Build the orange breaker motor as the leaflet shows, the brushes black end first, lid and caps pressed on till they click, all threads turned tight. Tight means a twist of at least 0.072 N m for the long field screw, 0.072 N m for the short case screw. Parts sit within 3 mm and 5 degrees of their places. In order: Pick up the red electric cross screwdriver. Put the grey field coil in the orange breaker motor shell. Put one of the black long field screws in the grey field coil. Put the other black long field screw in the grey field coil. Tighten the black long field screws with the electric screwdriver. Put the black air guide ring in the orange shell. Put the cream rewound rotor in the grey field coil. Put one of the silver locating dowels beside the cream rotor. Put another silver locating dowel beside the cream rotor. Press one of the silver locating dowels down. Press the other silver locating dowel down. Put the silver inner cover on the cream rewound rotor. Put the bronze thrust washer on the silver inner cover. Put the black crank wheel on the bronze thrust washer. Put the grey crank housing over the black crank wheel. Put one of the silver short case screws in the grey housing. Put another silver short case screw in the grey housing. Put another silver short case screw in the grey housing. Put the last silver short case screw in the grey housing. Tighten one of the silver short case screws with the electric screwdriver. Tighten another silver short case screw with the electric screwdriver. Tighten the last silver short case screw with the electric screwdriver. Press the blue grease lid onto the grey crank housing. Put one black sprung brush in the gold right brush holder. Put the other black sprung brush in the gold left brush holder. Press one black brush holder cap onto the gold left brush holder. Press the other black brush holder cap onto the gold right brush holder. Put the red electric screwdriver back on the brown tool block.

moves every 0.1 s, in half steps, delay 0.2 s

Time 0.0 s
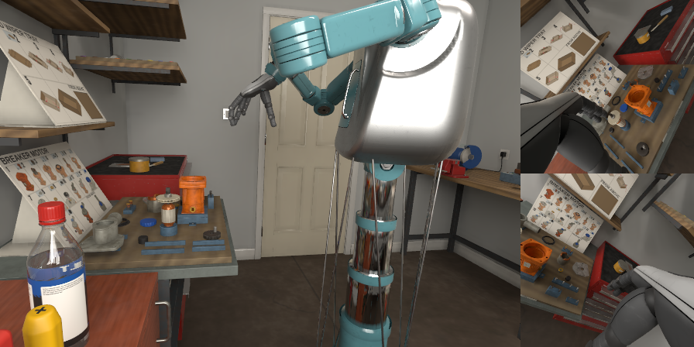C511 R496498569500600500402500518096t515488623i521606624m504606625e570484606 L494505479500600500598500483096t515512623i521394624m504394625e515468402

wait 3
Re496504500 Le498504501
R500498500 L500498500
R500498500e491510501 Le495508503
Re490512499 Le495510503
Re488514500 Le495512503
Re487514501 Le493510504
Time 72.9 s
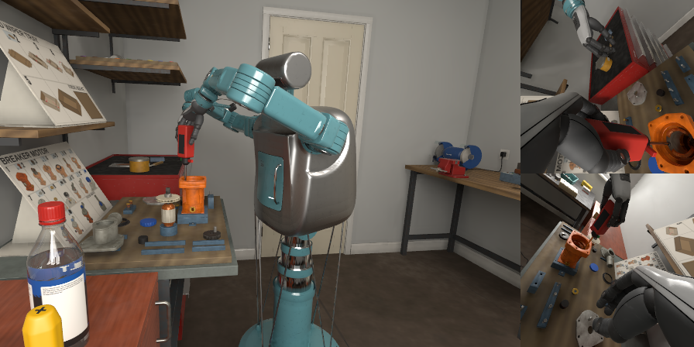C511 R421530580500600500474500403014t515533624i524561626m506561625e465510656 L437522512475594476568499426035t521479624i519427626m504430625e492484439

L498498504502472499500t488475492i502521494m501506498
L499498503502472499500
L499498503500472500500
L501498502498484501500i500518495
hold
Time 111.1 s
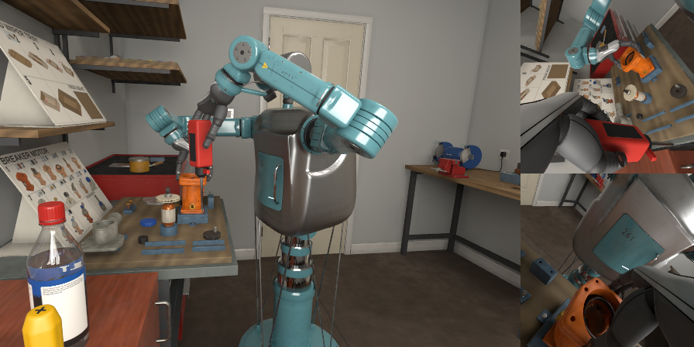C511 R442554513500600500599500517085t515497625i521597625m504598626e424515574 L465516431472593477562500422036t516479624i522428625m505428625e551504404

R500500500
R500496500
R500494500
R500492500
hold
R501492502
hold
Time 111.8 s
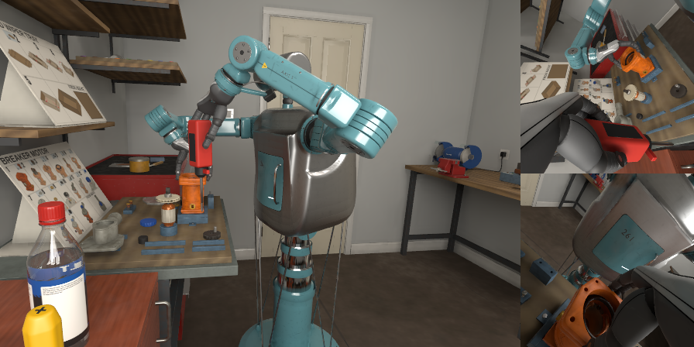C511 R442554513501600500599499517085t515497625i521597625m504598626e424515574 L465516431472593477562500422036t516479624i522428625m505428625e550504404

hold
hold
R502494499t503542497
R501494497
hold
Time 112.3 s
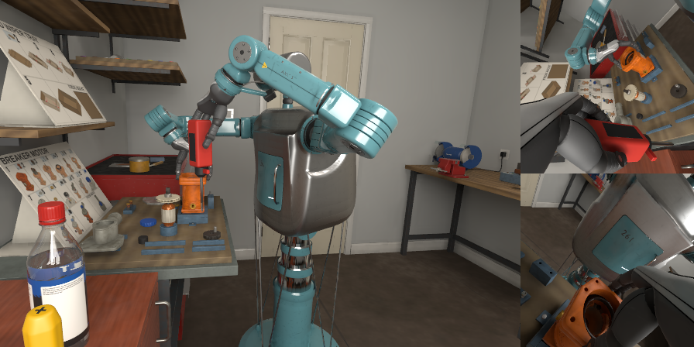C511 R442554513501600500599499517085t515497625i521597625m504598626e424515574 L465516431472593477562500422036t516479624i522428625m505428625e550504404

hold
R501496502
R503498501
R502502499
R500504500
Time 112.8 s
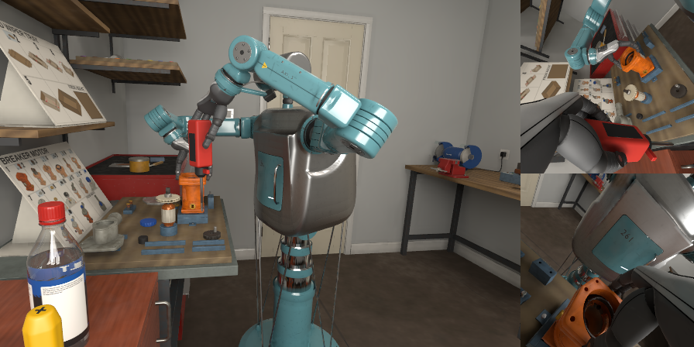C511 R442554513501600500599499517085t515497625i521597625m504598626e424515574 L465516431472593477562500422036t516479624i522428625m505428625e550504404

R501506502
R499508503
R499512503
R500514504
R499514506
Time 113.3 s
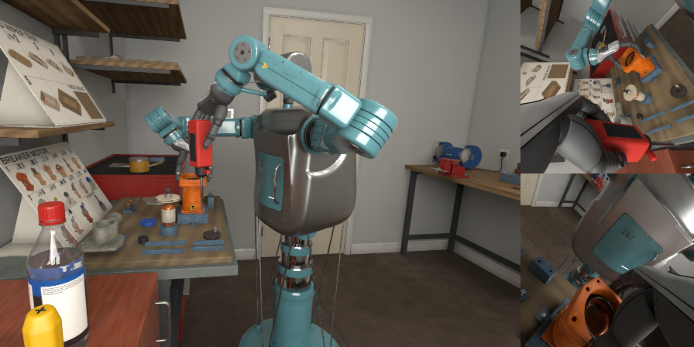C511 R442555512501600499599499517085t514497624i521597625m504598626e424516573 L465516430472593477562500422036t516479624i522428625m505428625e551504404

R498500501500500500500
R499500503t506542497
hold
R500502504
hold
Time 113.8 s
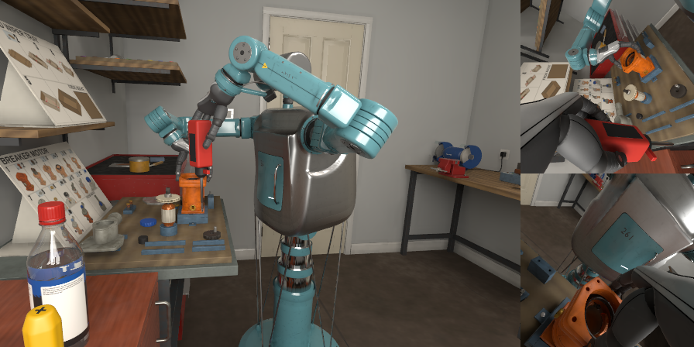C511 R442555512501600499599499517085t515497624i521597625m504598626e424516573 L465516431472593477562500422036t516479624i522428625m505428625e551504404

hold
R499500506502500499500
R499498506
R501496502
R502496499
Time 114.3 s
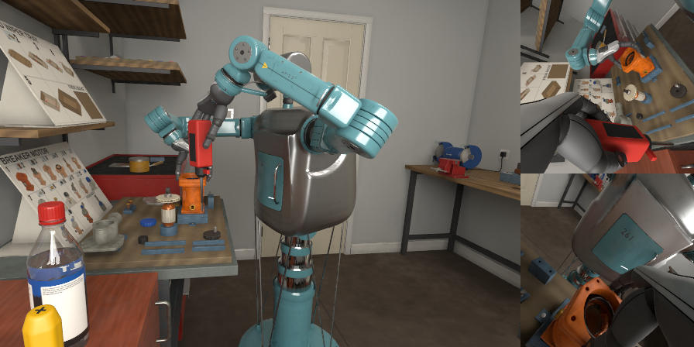C511 R442554513501600500599499517085t516497624i521597625m504598626e424516574 L465516430472593477562500422036t516479624i522428625m505428625e551504404

R501496497500500500500
R501496497
hold
hold
Rt501542497i499469500m500487499
